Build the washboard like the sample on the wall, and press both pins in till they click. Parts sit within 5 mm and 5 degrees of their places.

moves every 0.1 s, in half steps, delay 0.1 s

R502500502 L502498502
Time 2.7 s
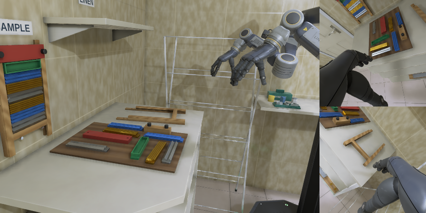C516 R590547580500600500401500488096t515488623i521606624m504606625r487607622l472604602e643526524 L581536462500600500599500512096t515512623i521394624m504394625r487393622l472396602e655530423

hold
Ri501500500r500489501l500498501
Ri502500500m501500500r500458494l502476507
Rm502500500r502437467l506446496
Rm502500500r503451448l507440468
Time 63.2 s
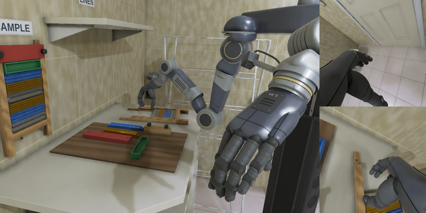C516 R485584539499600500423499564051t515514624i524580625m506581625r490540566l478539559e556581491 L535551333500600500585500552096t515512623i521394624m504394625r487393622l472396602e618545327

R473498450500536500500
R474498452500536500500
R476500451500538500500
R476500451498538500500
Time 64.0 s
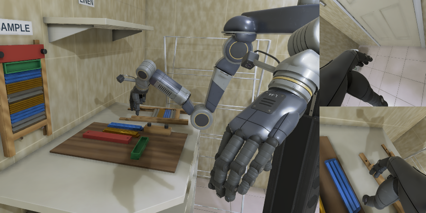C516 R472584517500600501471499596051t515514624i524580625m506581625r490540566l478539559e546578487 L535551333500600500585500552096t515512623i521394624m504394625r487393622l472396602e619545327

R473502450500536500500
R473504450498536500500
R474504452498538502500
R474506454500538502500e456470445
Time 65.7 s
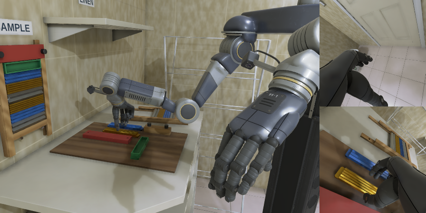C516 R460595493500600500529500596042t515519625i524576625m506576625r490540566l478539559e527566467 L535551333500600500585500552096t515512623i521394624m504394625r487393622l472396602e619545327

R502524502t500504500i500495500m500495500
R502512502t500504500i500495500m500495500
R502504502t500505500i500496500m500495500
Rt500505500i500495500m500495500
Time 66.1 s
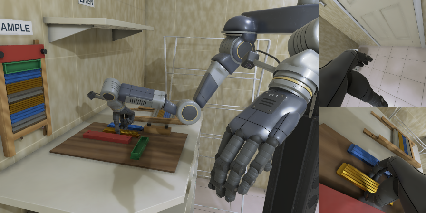C516 R460600493500600500529500596031t515523625i524569625m506569625r490540566l478539559e529567467 L535551333500600500585500552096t515512623i521394624m504394625r487393622l472396602e619545327

Rt501504499i500499500m500499499
Rt501510497i499496499m500496498r500501498l501500498
Rt502517495i499494498m500493497r500500497
Rt501517495i499492497l501500497
Rt501517496i499491498m499491498r500500497
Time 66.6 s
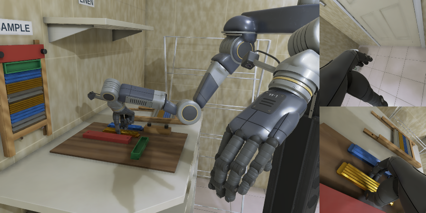C516 R460600493500600500529500596027t515526624i523568625m507568625r490540564l479539558e529567467 L535551333500600500585500552096t515512623i521394624m504394625r487393622l472396602e619545327

Rm499491497r500500497l500500498
R502494502r500500497l500500498
R502476502i499492498m500492497r500500497l500501498
R501454506500498500500
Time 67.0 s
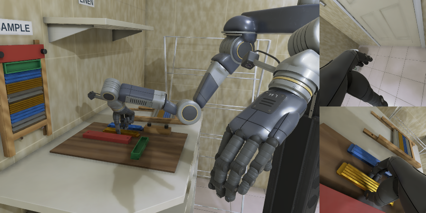C516 R460599493500600500529500596027t515525624i523567625m506567625r491540560l479539555e529567467 L535551333500600500585500552096t515512623i521394624m504394625r487393622l472396602e619545327

R502442522500486500500r499501497l500501498
R503440542500472500500
R505454552500464500500
R503470554500462500500r500501499l500501498
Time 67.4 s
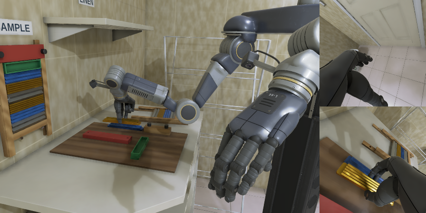C516 R460587499500600500515500599027t515525624i523567625m506567625r490541557l478541552e528567470 L535551333500600500585500552096t515512623i521394624m504394625r487393622l472396602e619545327

R501482555500462500500
R502486557500464500500
R503490554500464500500r500502499
R503492554500462500500
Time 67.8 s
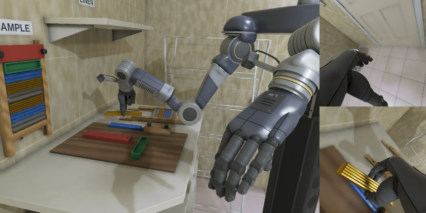C516 R460584512500600500486500599027t515525624i523567625m506567625r490542556l478542551e531571476 L535551333500600500585500552096t515512623i521394624m504394625r487393622l472396602e619545327

R503494556500462500500
R503496556500462500500
R503498554500464502500
R503498554500464502500
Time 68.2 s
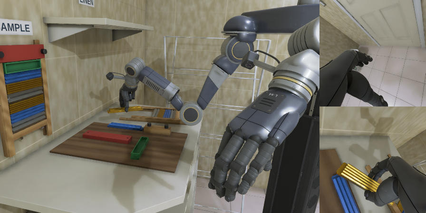C516 R460583524501600499458501591027t515525624i523567625m506567625r490543556l478542551e535573481 L535551333500600500585500552096t515512623i521394624m504394625r487393622l472396602e619545327

R505498554500462500500
R503498554500462500500
R503498554502462500500
R503498554502462502500
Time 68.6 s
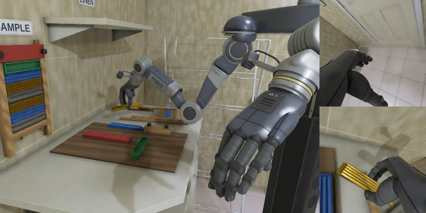C516 R461583536501600500433501575027t515525624i523567625m506567625r490543556l478542551e536574487 L535551333500600500585500552096t515512623i521394624m504394625r487393622l472396602e619545327

R503500554500464502500
R503502554500464500500
R503502554500462500500
R505504554500462500500
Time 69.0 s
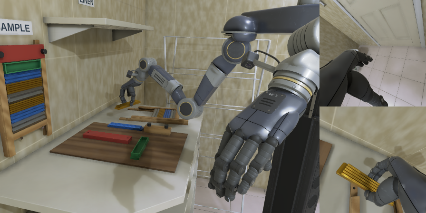C516 R461584548501600500415501553027t515525624i523567625m506567625r490543556l478542551e535572494 L535551333500600500585500552096t515512623i521394624m504394625r487393622l472396602e619545327

R505508554500462500500
R503512554500462502500
R503522554500464502500
R504532550500466500500
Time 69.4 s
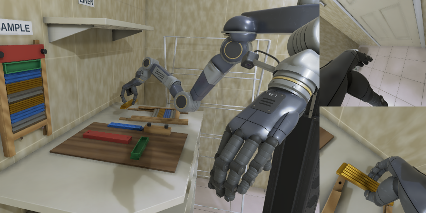C516 R461586559501600500404501529027t515525624i523567625m506567625r490543556l478542551e532568503 L535551333500600500585500552096t515512623i521394624m504394625r487393622l472396602e619545327

R503538532500478500500
R502536512502492502500
R502522502502498502500
R504504497
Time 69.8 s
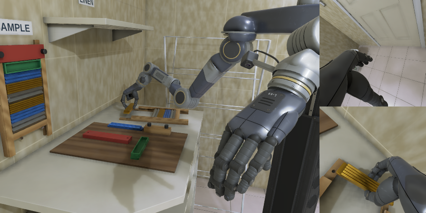C516 R461595567501600500401501512027t515525624i523567625m506567625r490543556l478542551e532565509 L535551333500600500585500552096t515512623i521394624m504394625r487393622l472396602e619545327

hold
hold
hold
hold
R508508499498500500500
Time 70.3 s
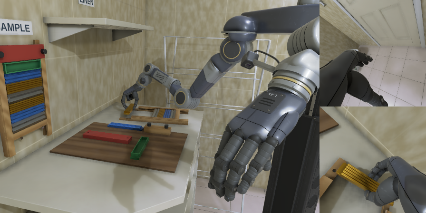C516 R461595566500600500401500512027t515525624i523567625m506567625r490543556l478542551e533566509 L535551333500600500585500552096t515512623i521394624m504394625r487393622l472396602e619545327

R511518496496498501500
R510520498
R506516499
R508510499
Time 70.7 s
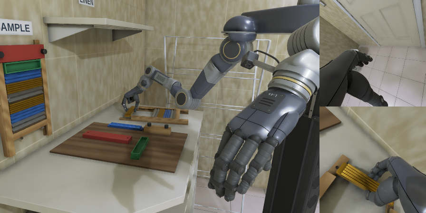C516 R462599566500600499401500511027t515525624i523567625m506567625r490543556l478542551e534566509 L535551333500600500585500552096t515512623i521394624m504394625r487393622l472396602e619545327

R510504498
R512500498
R518498497
R530498497
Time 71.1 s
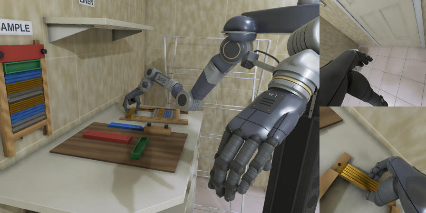C516 R464600566500600499401500511027t515525624i523567625m506567625r490543556l478542551e535568508 L535551333500600500585500552096t515512623i521394624m504394625r487393622l472396602e619545327

R542498495
R554498493
R559498492
R552498493
